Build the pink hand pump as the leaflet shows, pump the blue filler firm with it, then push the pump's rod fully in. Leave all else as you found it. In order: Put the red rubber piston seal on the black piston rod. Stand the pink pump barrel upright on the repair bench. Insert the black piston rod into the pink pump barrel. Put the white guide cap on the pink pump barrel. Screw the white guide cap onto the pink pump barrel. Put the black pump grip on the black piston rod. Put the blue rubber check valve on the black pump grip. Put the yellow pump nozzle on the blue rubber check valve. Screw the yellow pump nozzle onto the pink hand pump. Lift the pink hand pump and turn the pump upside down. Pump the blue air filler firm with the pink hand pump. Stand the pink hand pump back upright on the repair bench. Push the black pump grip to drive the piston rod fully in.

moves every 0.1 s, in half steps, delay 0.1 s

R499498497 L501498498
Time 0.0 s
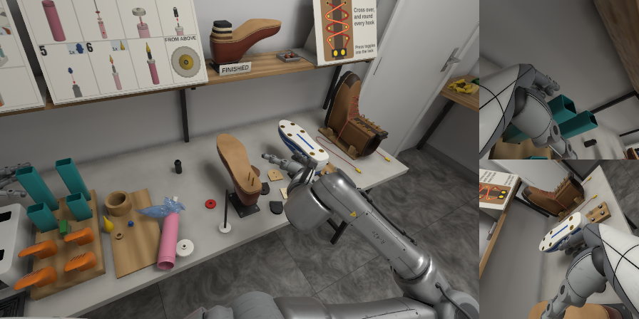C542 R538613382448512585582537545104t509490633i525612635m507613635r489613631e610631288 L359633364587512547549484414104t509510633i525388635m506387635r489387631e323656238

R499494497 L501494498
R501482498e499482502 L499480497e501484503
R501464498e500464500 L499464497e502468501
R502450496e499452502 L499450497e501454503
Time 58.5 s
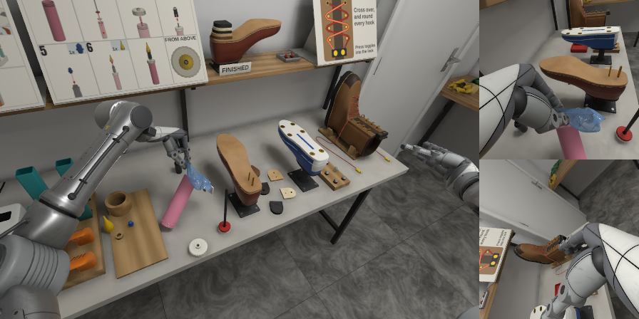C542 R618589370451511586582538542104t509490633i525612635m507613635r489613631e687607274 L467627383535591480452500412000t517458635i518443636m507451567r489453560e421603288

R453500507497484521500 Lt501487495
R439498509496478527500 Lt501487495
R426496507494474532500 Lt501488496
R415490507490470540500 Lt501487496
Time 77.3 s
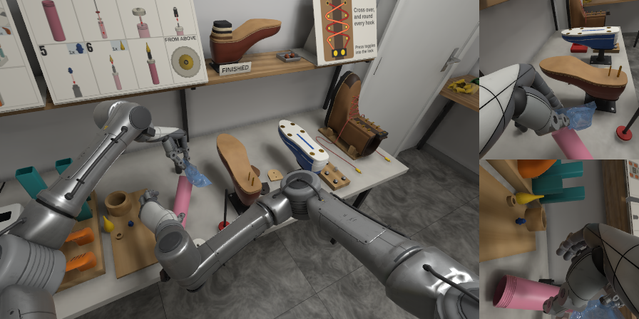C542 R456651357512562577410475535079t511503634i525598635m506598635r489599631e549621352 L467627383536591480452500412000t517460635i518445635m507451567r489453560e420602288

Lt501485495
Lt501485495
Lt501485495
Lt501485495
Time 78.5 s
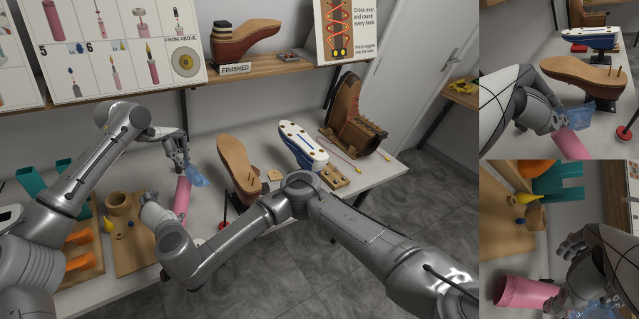C542 R456651357512562577410475535079t511503634i525598635m506598635r489599631e549621352 L467627383536591480452500412000t517460635i518445635m507451567r489453560e420602288

Lt501485495
Lt501485495
Lt501485495
Lt501485495
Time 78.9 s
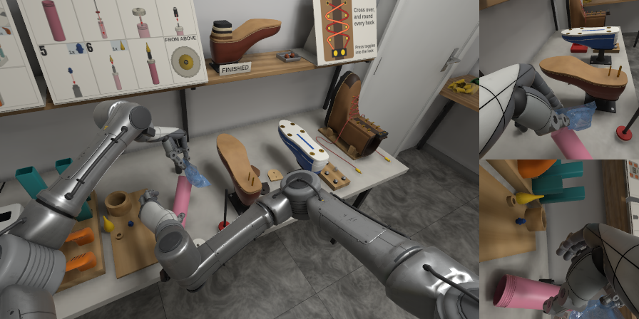C542 R456651357512562577410475535079t511503634i525598635m506598635r489599631e549621352 L467627383536591480452500412000t517460635i518445635m507451567r489453560e420602288

Lt501485495
Lt501485495
Lt501485495
Lt501485495
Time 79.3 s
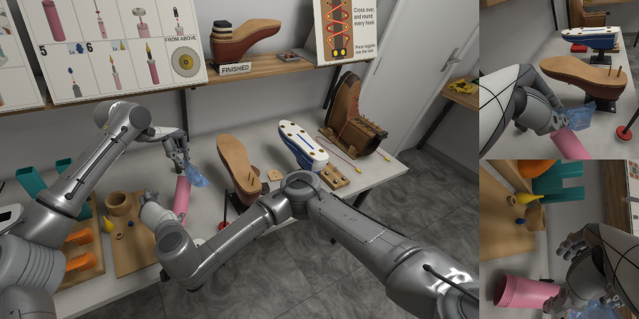C542 R456651357512562577410475535079t511503634i525598635m506598635r489599631e549621352 L467627383536591480452500412000t517460635i518445635m507451567r489453560e420602288

Lt501485495
Lt501485495
Lt501485495
Lt501485495
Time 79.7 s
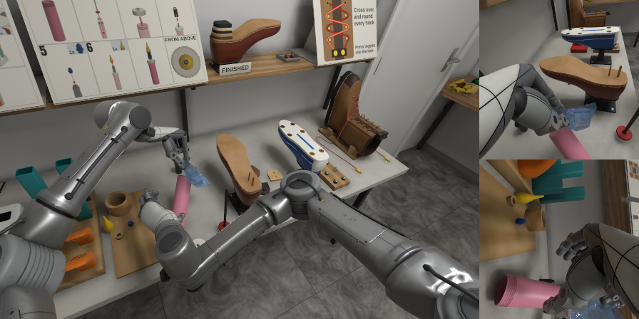C542 R456651357512562577410475535079t511503634i525598635m506598635r489599631e549621352 L467627383536591480452500412000t517460635i518445635m507451567r489453560e420602288

Lt501485495
Lt501485495
Ri500501500m500501500 Lt501485495
R505500498500496500500t499496500i500505500m500504500r500504500 Lt501485495
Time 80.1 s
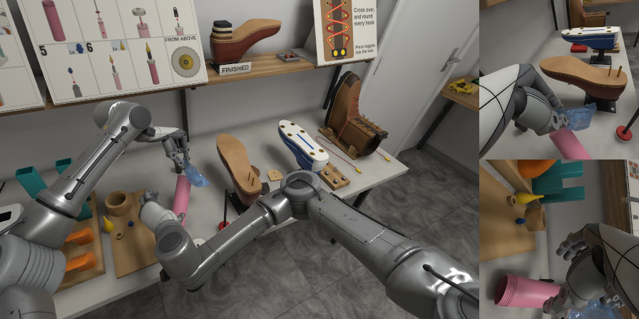C542 R456651357512562577410475535079t511503634i525598635m506598635r489599631e549621352 L467627383536591480452500412000t517460635i518445635m507451567r489453560e420602288

R510500498500492500500t499493500i500508500m500508500r500507500 Lt501485495
R515502500500484500500t499493500i500507500r500507500 Lt501485495
R522504501500474500500 Lt501485495
R526508501500468500500 Lt501485495
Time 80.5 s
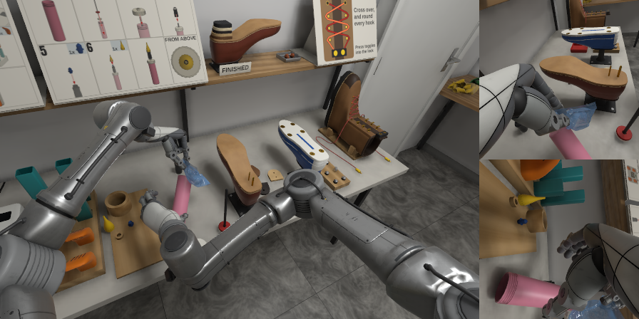C542 R457651357506562578407475527094t510496634i525606635m506606635r489606631e556620355 L467627383536591480452500412000t517460635i518445635m507451567r489453560e420602288

R530508501500466500500 Lt501485495
R530508501500466500500e576480527 Lt501485495
R530508503500466500500t500499500i500499500 Lt501485495
R524510505498468499500t500502500i500497500m500497500r500497500 Lt501485495
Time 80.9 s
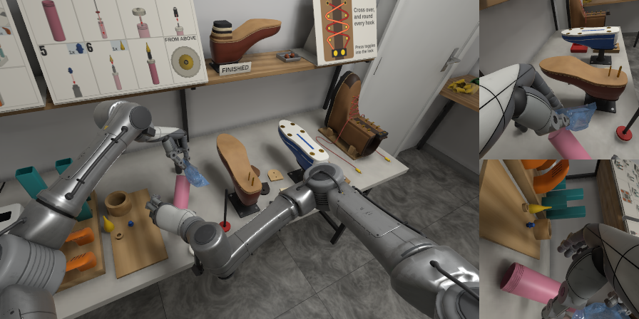C542 R462653357489562578403475507095t510495634i525607635m506606635r489607631e568618359 L467627383536591480452500412000t517460635i518445635m507451567r489453560e420602288

R520514509498472499500t500503501i500497501m500499500 Lt501485495
R509518518500482500500t500515501i500492501m500496500r500498500 Lt501485495
R499522526499492502500t500501499i500499500m500499500 Lt501485495
R492524532t499500500i500499500m500498500 Lt501485495
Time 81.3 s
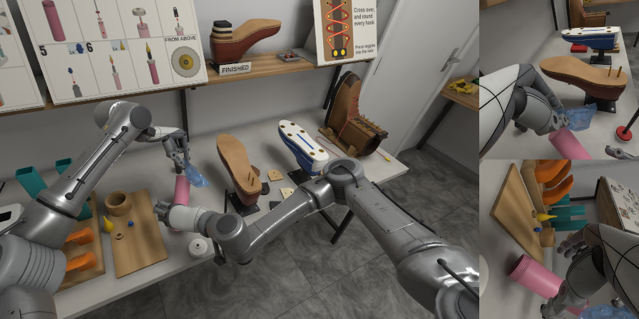C542 R465656359475562575404476488088t510499635i525603636m506604635r489604631e580616362 L467627383536591480452500412000t517460635i518445635m507451567r489453560e420602288

R489524528t499509500i500494500m500495500 Lt501485495
R492518523t500498499i500502499m500501500 Lt501485495
R495512515m500502500 Lt501485495
Re497496501 Lt501485495
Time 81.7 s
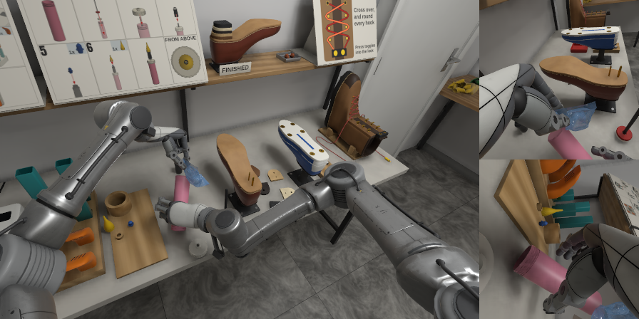C542 R463661366474562574404475488080t511505635i525600636m506602635r489604631e581619361 L467627383536591480452500412000t517460635i518445635m507451567r489453560e420602288

R500500500i500502500 Lt501485495
R500498500 Lt501485495
Rt500502500i500498500 Lt501485495
Rt501505500i500494500m500496500r500496500 Lt501485495
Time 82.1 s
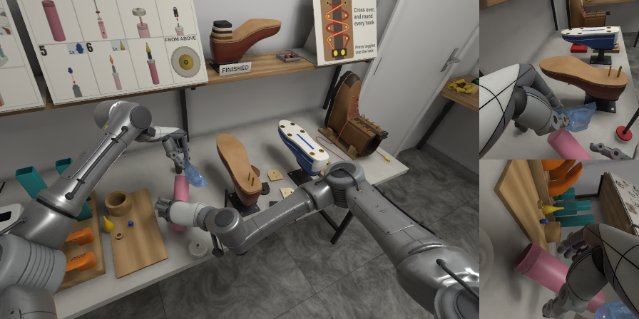C542 R463662367474562574404475488089t510499633i525604635m506604635r489604631e581618361 L467627383536591480452500412000t517460635i518445635m507451567r489453560e420602288

Rt501506500i500494500m500495500r500495500 Lt501485495
Rt501506500i500494500m500495500r500495500 Lt501485495
Rt501506500i500494500m500495500r500495500 Lt501485495
Rt501506500i500494500m500495500r500495500 Lt501485495
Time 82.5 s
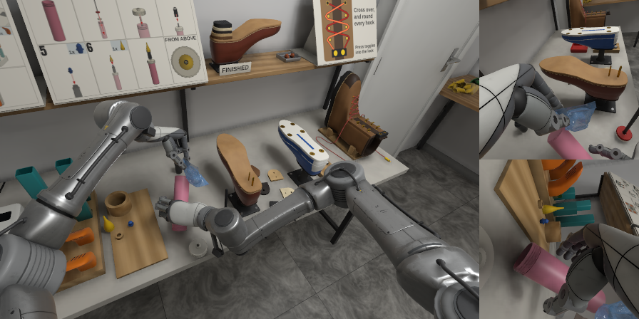C542 R463662367474562574404475488077t511505633i525597635m506599635r489600631e581618361 L467627383536591480452500412000t517460635i518445635m507451567r489453560e420602288

Rt501506500i500494500m500495500r500495500 Lt501485495
Rt501505500i500494500m500495500r500495500 Lt501485495
Rt501505500i500494500m500495500r500495500 Lt501485495
Rt501504500i500495500m500495500r500495500 Lt501485495
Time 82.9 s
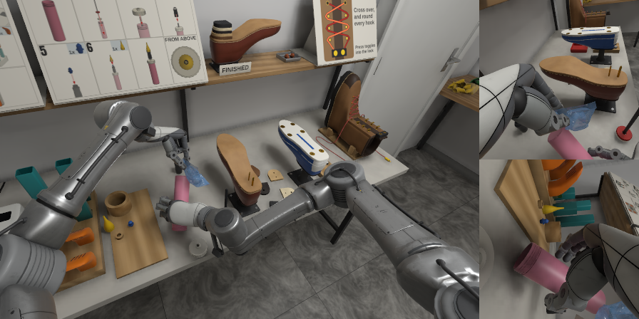C542 R463662367474562574404475488064t512512633i525589635m506593635r489594631e581618361 L467627383536591480452500412000t517460635i518445635m507451567r489453560e420602288

Rt501504500i500495500m500495500r500495500 Lt501485495
Rt501504500i500495500m500495500r500495500 Lt501485495
Rt501504501i500495500m500495500r500495500 Lt501485495
Ri500496500m500495500r500495500 Lt501485495
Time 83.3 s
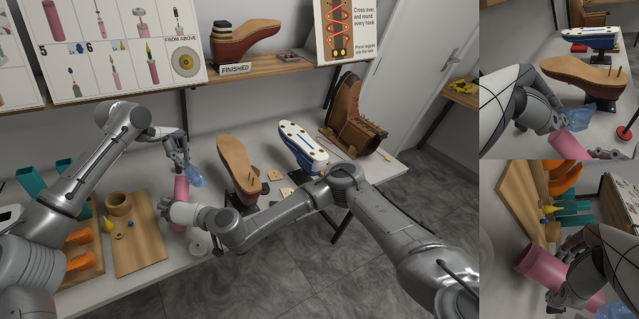C542 R463662367474562574404475488052t513516633i525583635m506587635r489587631e581618361 L467627383536591480452500412000t517460635i518445635m507451567r489453560e420602288

Rt501503500i500496500m500495500r500495500 Lt501485495
Rt501504500i500496500m500495500r500495500 Lt501485495
Rt501504500i500496500m500495500r500495500 Lt501485495
Rt500499500i500501500m500495500r500495500 Lt501485495
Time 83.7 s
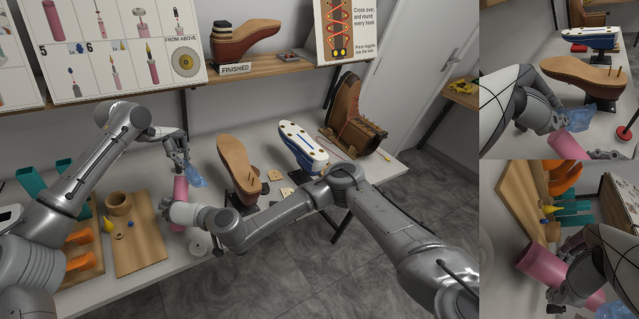C542 R463662367474562574404475488044t514520634i525578635m506581635r489581631e581618361 L467627383536591480452500412000t517460635i518445635m507451567r489453560e420602288

Rt500506499i500498499m500499499r500499500 Lt501485495
Rt502519496i499491498m500496498r500498500 Lt501485495
Rt503532492i499485497m500494498r500496499 Lt501485495
Rt503532491i499484496m500491498 Lt501485495
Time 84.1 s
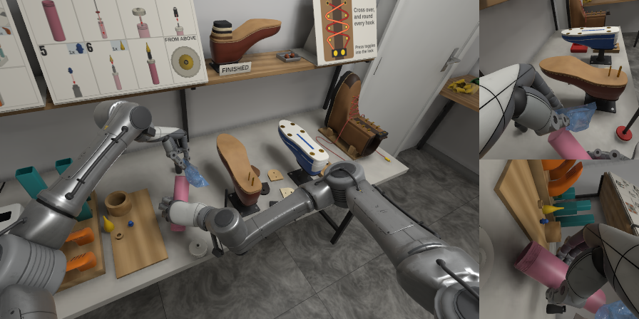C542 R463662367474562574404475488042t514520634i525577635m506579635r489580632e581618361 L467627383536591480452500412000t517460635i518445635m507451567r489453560e420602288

Rt503531492i499483496m500490498 Lt501485495
Rt503531491r500494499 Lt501485495
Rt503531491m500490497 Lt501485495
Rt503531491 Lt501485495
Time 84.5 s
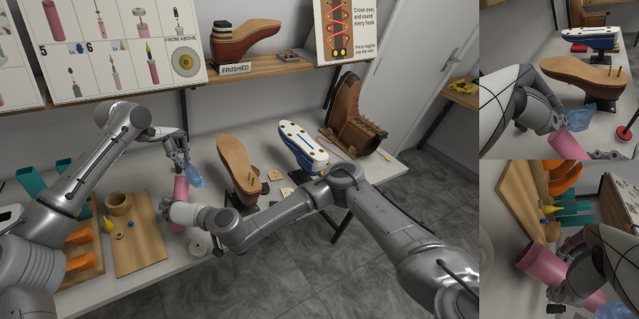C542 R463662367474562574404475488039t514522634i525576635m506579635r489579632e581618361 L467627383536591480452500412000t517460635i518445635m507451567r489453560e420602288

Rt503531491 Lt501485495
Rt503531491 Lt501485495
Rt503532491 Lt501485495
Rt503532491 Lt501485495
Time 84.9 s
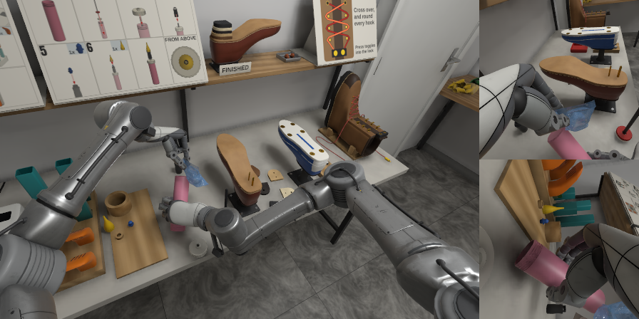C542 R463662367474562574404475488039t514522634i525576635m507578635r489579632e581618361 L467627383536591480452500412000t517460635i518445635m507451567r489453560e420602288

Rt503532491 Lt501485495
Rt503532491 Lt501485495
Rt503532491 Lt501485495
Rt503532491 Lt501485495
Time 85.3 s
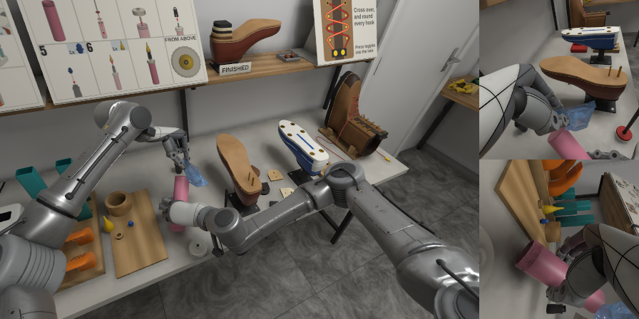C542 R463662367474562574404475488039t514522634i525576635m507578635r489579632e581618361 L467627383536591480452500412000t517460635i518445635m507451567r489453560e420602288

Rt503532491 Lt501485495
Rt503532491 Lt501485495
Rt503532491 Lt501485495
Rt503532491 Lt501485495
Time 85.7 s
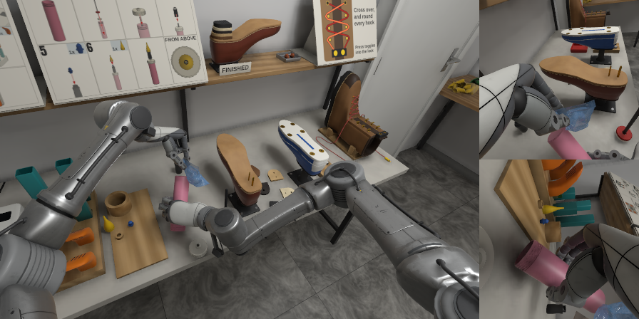C542 R463662367474562574404475488039t514522634i525576635m507578635r489579632e581618361 L467627383536591480452500412000t517460635i518445635m507451567r489453560e420602288

Rt503532491 Lt501485495
Rt503532491 Lt501485495
Rt503532491 Lt501485495
Rt503532491m500491498 Lt501485495
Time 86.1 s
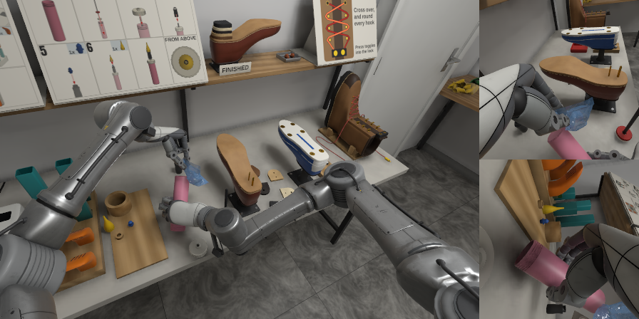C542 R463662367474562574404475488039t514522634i525576635m507578635r489579632e581618361 L467627383536591480452500412000t517460635i518445635m507451567r489453560e420602288

Rt503532491 Lt501485495
Rt503532491 Lt501485495
Rt503531491 Lt501485495
Rt503531491 Lt501485495
